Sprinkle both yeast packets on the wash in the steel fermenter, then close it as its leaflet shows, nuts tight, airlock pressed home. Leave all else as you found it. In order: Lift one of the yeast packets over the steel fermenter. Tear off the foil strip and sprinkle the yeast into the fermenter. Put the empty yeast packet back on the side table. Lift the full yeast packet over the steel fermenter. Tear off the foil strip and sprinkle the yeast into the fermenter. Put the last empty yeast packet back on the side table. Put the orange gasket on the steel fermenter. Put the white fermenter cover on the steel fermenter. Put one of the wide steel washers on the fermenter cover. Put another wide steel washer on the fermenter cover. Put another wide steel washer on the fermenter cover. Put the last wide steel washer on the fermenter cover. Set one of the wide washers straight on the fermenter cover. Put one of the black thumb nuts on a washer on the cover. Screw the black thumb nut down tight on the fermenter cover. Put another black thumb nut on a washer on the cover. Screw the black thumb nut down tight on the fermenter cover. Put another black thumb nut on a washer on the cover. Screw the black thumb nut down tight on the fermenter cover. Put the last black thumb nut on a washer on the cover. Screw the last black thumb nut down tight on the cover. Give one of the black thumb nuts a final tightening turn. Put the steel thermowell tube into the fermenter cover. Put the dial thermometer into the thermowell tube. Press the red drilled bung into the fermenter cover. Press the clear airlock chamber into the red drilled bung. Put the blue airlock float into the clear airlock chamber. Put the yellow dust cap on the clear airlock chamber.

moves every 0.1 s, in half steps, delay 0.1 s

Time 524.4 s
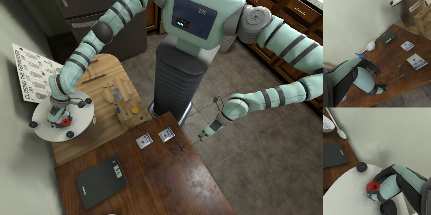C563 R408656306500600499433499426025t513519605i518556606m504556605e444611395 L563660299500600500570500571033t513483604i517439605m503438605e643579326

R502504504
R502504504
hold
hold
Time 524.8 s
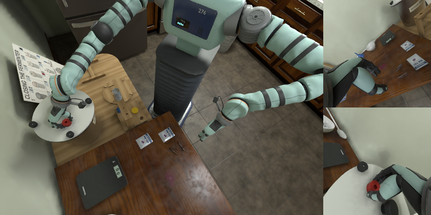C563 R408657306500600499433499426025t513519605i518556606m504556605e444611395 L563660299500600500570500571033t513483604i517439605m503438605e643579326

R500502503501500499500
hold
hold
Rt502514497i499492498m500495499
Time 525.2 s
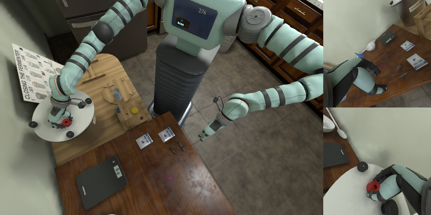C563 R408657306500600500433500426025t513518605i518556606m504556605e444611395 L563660298500600500570500571033t513483604i517439605m503438605e643579326

Rt500505499i500497499m500498499
Rt500499500i500501500m500501500
Rt500499500i500501500m500501500
Rt500498500i500502500m500502500
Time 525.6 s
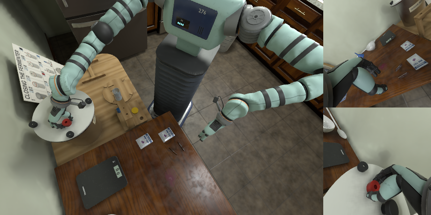C563 R408657306500600500433500426028t513517605i518557606m504557605e444611395 L563660298500600500570500571033t513483604i517439605m503438605e643579326

Rt500498500i500502500m500503500
Rt500495500i500508500m500506500
Rt500489500i500515500m500511500
Rt500488499i499516499m500510500
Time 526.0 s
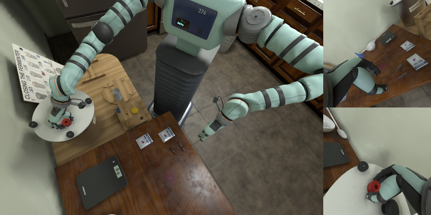C563 R408658306500600500433500426039t513512605i518564606m504564605e444611395 L563660299500600500570500571033t513483604i517439605m503438605e643579326

Rt500492499i499514499
Rt500499500i499506499m500504500
Rt500503500i500498500m500503500
Ri500495500m500503500
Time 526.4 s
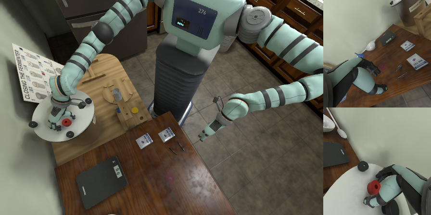C563 R408658306500600500433500426055t513505604i517576605m504570605e444611395 L563660298500600500570500571033t513483604i517439605m503438605e643579326

Rt500502500
Ri500497501m500502501
hold
hold
R500484503t500497500i500503500m500505500
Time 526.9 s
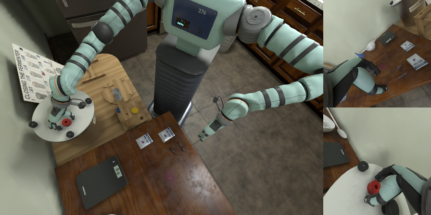C563 R408658306500600500433500426051t513508604i517571606m504571605e444611395 L563660299500600500570500571033t513483604i517439605m503438605e643579326

R502468504
R508454510500498500500m500502500
R518448519m500499500
R537454536500494500500e470510543
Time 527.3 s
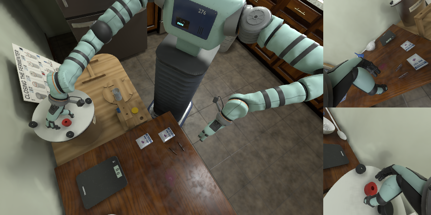C563 R408652306500600500434500425056t513505604i517573605m504575605e442610396 L563660298500600500570500571033t513483604i517439605m503438605e643579326

R555464552500490500500
R567474563501488499500
R573480568501490499500
R575488570501492499500
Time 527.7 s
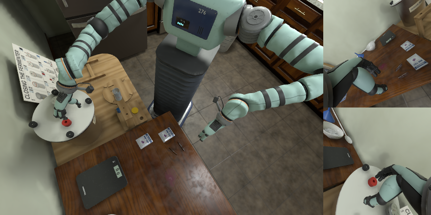C563 R421644318499600499439499421056t513505604i517574605m504574605e435617412 L563660299500600500570500571033t513483604i517439605m503438605e643579326

R572496570501494499500
R570508571503496497500
R569516573
R568520574501498499500
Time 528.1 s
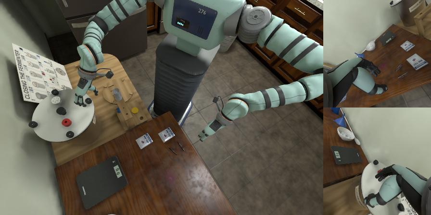C563 R435644331499600500442499419056t513505604i517574605m504574605e433621421 L563660298500600500570500571033t513483604i517439605m503438605e643579326

R563522573
R557520565
R548516554
R535512539
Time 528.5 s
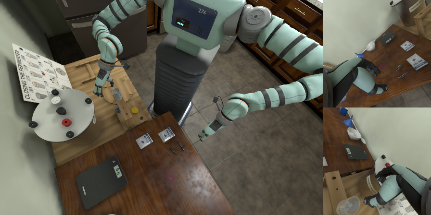C563 R449648346499600499443499418056t513505604i517574605m504574605e433627431 L563660299500600500570500571033t513483604i517439605m503438605e643579326

R524508527
R512504516501500499500
hold
hold
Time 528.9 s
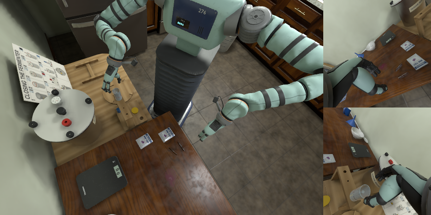C563 R454651352500600500443500418056t513505604i517574605m504574605e433629435 L563660298500600500570500571033t513483604i517439605m503438605e643579326

hold
hold
R501512501
R501528501
R500534503
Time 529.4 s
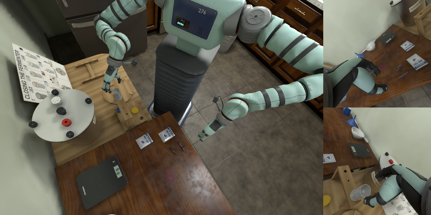C563 R454652352500600500443500418056t513505604i517574605m504574605e434629435 L563660298500600500570500571033t513483604i517439605m503438605e643579326

R499534504
R500532503
R500530503
R500526503
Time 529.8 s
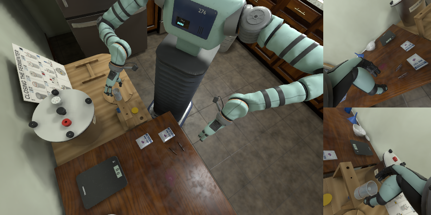C563 R454660352500600500443501418056t513505604i517574605m504574605e436632437 L563660299500600500570500571033t513483604i517439605m503438605e643579326

R500522503
R501512501
hold
R500496503
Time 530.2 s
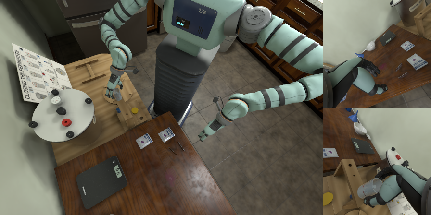C563 R454665352500600500443500418056t513505604i517574605m504574605e437634439 L563660298500600500570500571033t513483604i517439605m503438605e643579326

R500496503
Rt500504500i500498500m500497500
Rt500506500i500496500m500495500
Ri500496500m500495500
Rt500505500i500495500m500495500
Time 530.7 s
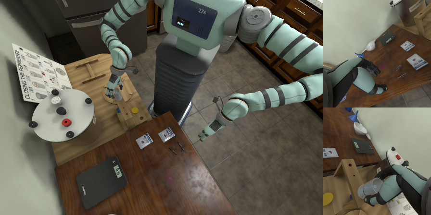C563 R455665352500600500443500418050t513509604i517571605m504571605e437634439 L563660299500600500570500571033t513483604i517439605m503438605e643579326

Rt500505500i500495500m500495500
Ri500495500m500495500
Rt500504500i500495500m500495500
Rt500504500i500495500m500495500
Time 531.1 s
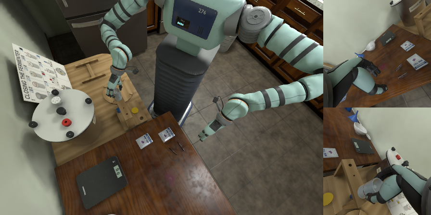C563 R455665352500600500443500418039t513514604i517565605m504565605e437634439 L563660298500600500570500571033t513483604i517439605m503438605e643579326

Ri500495500m500495500
Rt500499500i500495500m500495500
Rt500503500i500498500m500499500
Rt500512498i500494499m500497499
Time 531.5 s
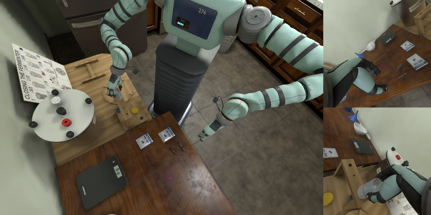C563 R455665352500600500443500418034t513514605i517560606m504560606e437634439 L563660298500600500570500571033t513483604i517439605m503438605e643579326

Rt501521495i500490497m500496498
Rt501521495i500488497m500494498
R500494503t502521494i500486496m500491497
R500482503t502520495
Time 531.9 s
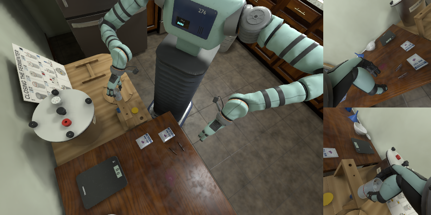C563 R455665352500600500443500418031t513517604i518560605m503561605e437634439 L563660298500600500570500571033t513483604i517439605m503438605e643579326

R500464503
R500444500e485476484
R497430497
R488426484
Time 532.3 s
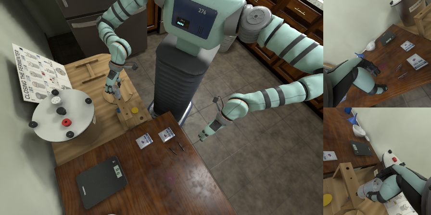C563 R454656352500600500443500418031t513517604i518560605m503560605e435631437 L563660299500600500570500571033t513483604i517439605m503438605e643579326

R477428466
R465434447500502500500
R458440436500504500500
R457440432
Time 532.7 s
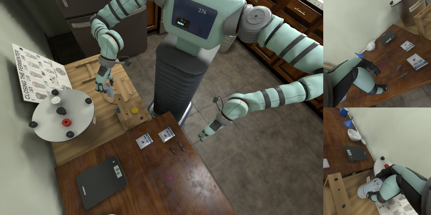C563 R448642343501600500442501419031t513517604i518560605m503560605e432623428 L563660299500600500570500571033t513483604i517439605m503438605e643579326

R455442430499502501500
R451446432499504501500
R445448432
R438458434497502500500
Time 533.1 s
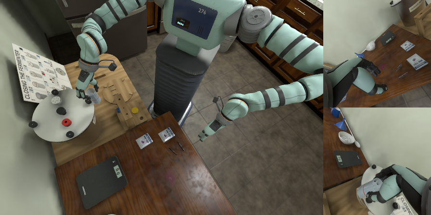C563 R436628325501600501440501420031t513517604i518560605m503560605e433612411 L563660298500600500570500571033t513483604i517439605m503438605e643579326

R429472439497502500500
R421486445499502501500
R417496452
R423500460
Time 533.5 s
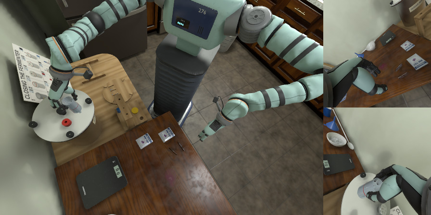C563 R422625313501600501439502421031t513517604i518560605m503560605e435606403 L563660298500600500570500571033t513483604i517439605m503438605e643579326

R435502468
R451502477497502503500
R467500486
R483500495
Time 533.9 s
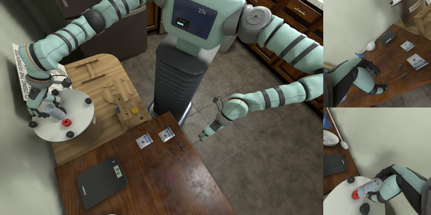C563 R409626306501600501439501421031t513517604i518560605m503560605e439599396 L563660298500600500570500571033t513483604i517439605m503438605e643579326

hold
hold
hold
hold
hold
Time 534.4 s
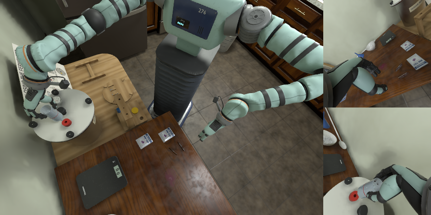C563 R408626306500600500438500421031t513517604i518560605m503560605e440598394 L563660298500600500570500571033t513483604i517439605m503438605e643579326

hold
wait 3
R499510507
R498522509
R497526506
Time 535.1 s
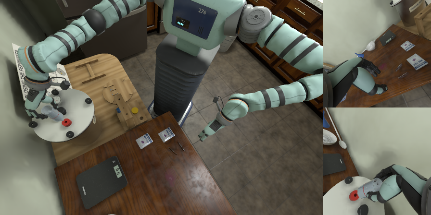C563 R408628306500600500438500421031t513517604i518560605m503560605e439599395 L563660298500600500570500571033t513483604i517439605m503438605e643579326

R499524504
R500518506
R502512504
R500508503
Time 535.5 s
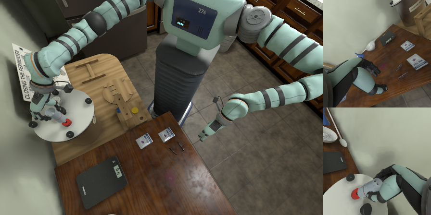C563 R407633306500600500438500421031t513517604i518560605m503560605e439602396 L563660298500600500570500571033t513483604i517439605m503438605e643579326

R500506503
R502502504
hold
hold
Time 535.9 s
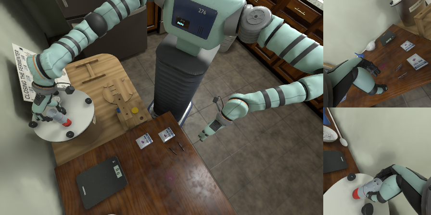C563 R408635306500600500438500421031t513517604i518560605m503560605e440603396 L563660298500600500570500571033t513483604i517439605m503438605e643579326

R500504503t503526492i499484495m501490497
R500512503t505538484i499476491m501486495
R500516503t505541482i499474490m501485495
R500516503t505541481i498473489m500484494
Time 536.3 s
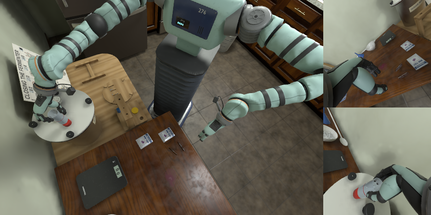C563 R407637306500600500438500421029t514518604i519559605m504560605e440603396 L563660298500600500570500571033t513483604i517439605m503438605e643579326

R500516506i496473489
R499522504
R497528503
R496534502t508540481
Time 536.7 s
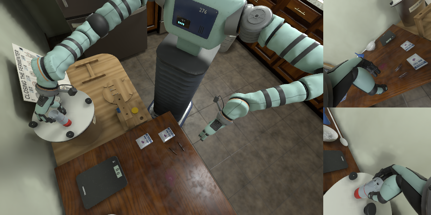C563 R408638306500600499439499421028t509518604i520559605m502560605e440604396 L563660299500600500570500571033t513483604i517439605m503438605e643579326

R495534503
hold
hold
R493520505t507535486i498477492m502486496
R495508503t506531489i498480494m502488497
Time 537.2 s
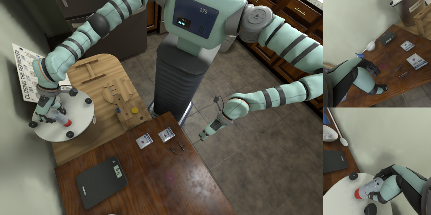C563 R408638306500600499439499421028t509518604i519559605m502560605e441604396 L563660299500600500570500571033t513483604i517439605m503438605e643580326

R496498504t506528491i497482495m501489497
R496490504t505526492i497483495m501489497
R497490506t505525493i497484495m501490497
Rt505524493i498485496
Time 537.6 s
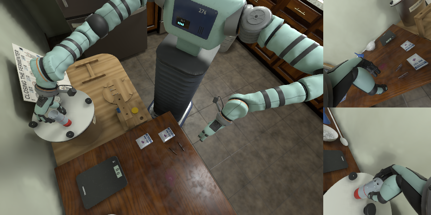C563 R408638306500600500439500421029t510517604i519559605m503560605e440604396 L562660298500600500570500571033t513483604i517439605m503438605e643580326

Rt504524493i498486496m501491497
Rt504523494
hold
Rt504522494i498486496
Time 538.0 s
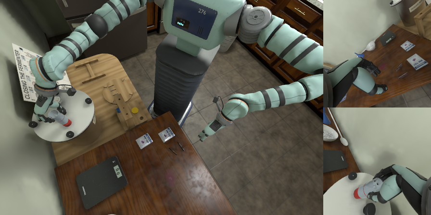C563 R408637306500600500439500421030t510517604i520559605m503560606e440604396 L563660298500600500570500571033t513483604i517439605m503438605e643579326

Ri498487496m501492497
R499498504t503522494
R499502504
R502502504
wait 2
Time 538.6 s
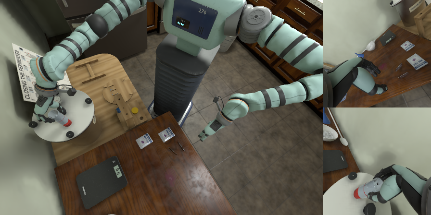C563 R408638306500600500439500421030t510517604i520559605m503560605e440604396 L563660299500600500570500571033t513483604i517439605m503438605e643579326

hold
R499500504t501511498i499493499m500496499
Rt500501500i500500501m500500501
R499498504t500499500i500501500m500501500
Rt500499500i500502500m500502500
R500496503t500498499i500502499m500502499
R500492503t500498500i500502500m500503500
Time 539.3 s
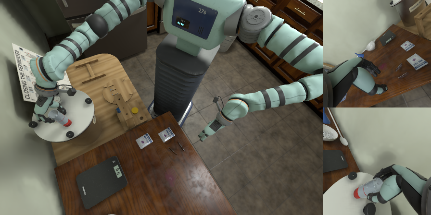C563 R407638306500600500438500421035t510515604i520562605m502563605e440604396 L563660298500600500570500571033t513483604i517439605m503438605e643579326

R500478503t501492500i499508500m500508500
R502462504t502490500i498511500m501511500
R513450506500498500500t502492500m501508500
R530446511499496501500
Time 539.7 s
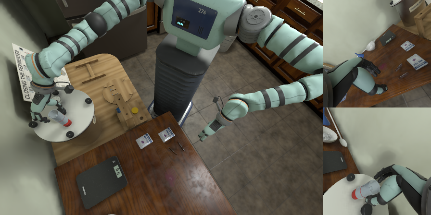C563 R408632306500600500439500421051t511507604i519570605m503571605e440602396 L563660298500600500570500571033t513483604i517439605m503438605e643579326

R559458515497492503500t501499500i499502500
R586474521496490504500
R601482526495488506500
R606482525496486504500e495524517
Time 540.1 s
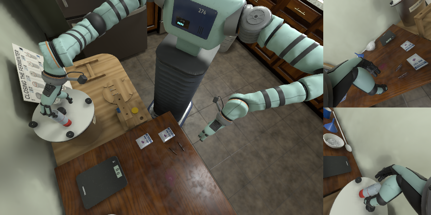C563 R422625309497600497444496418056t512505604i518573605m503573605e437605400 L563660298500600500570500571033t513483604i517439605m503438605e643579326

R608482524496486504500e499516510
R608484527496488504500
R608482527496488504500
R609484525496486504500
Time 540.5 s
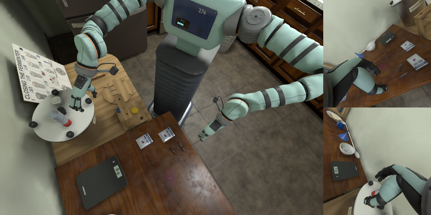C563 R445621315492599493452490413056t512505604i518573605m503573605e437610403 L563660298500600500570500571033t513483604i517439605m503438605e643579326

R609484525496486504500
R606482525496486504500
R606482525496486504500
R608482527496486504500
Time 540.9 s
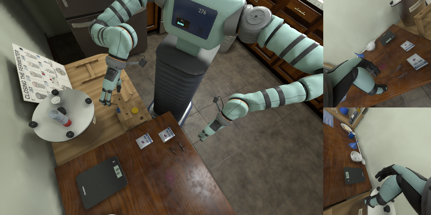C563 R468618319489599488462485409056t512505604i518573605m503573605e441612399 L563660298500600500570500571033t513483604i517439605m503438605e643579326

R608484527495488506500
R606488528496488507500
R604500534496490507500
R597516539495494509500
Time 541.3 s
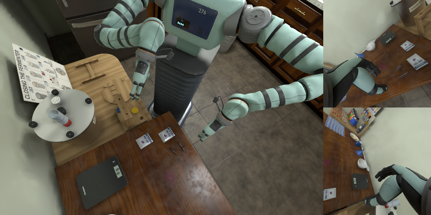C563 R492615325485597483471479406056t512505604i518573605m503573605e448611391 L563660298500600500570500571033t513483604i517439605m503438605e643579326

R573546544493502510500
R546570547493508510500e520520496
R512586546495514512500e503526511
R484594542496520510500
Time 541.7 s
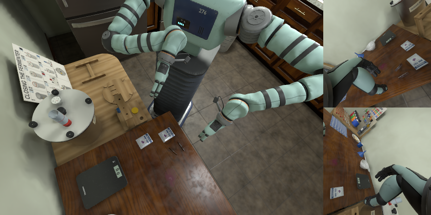C563 R506627334476595479471472409056t512505604i518573605m503573605e455614387 L563660298500600500570500571033t513483604i517439605m503438605e643579326

R468594536496522507500
R461592532497522506500
R456592531497522506500
R456592531496522507500e494550554
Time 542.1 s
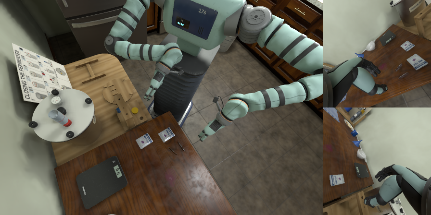C563 R498649341467592481458467415056t512505604i518573605m503573605e454625396 L563660298500600500570500571033t513483604i517439605m503438605e643579326

R456592531498522509500e503560562
R456592531498522509500e508558563
R456592531496522507500e507548558
R456592531496520507500e509540553
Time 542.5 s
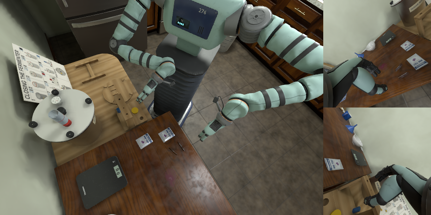C563 R487672348457589486445462426056t512505604i518573605m503573605e455640411 L563660299500600500570500571033t513483604i517439605m503438605e643579326

R455592529496520507500e509532541
R455592529496522507500e513528536
R456592531496522507500e519528533
R458588529497520506500
